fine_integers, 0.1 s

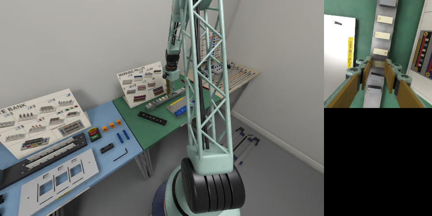R 667 -378 70, 0 0 -100, 100 1 0, 33. Camera 45 162 717, 56 -41 -71, -59 -81 0
66651,-37763,6958,22061,22357,-2,3278

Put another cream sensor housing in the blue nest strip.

66650,-37763,7258,22065,22359,0,2608
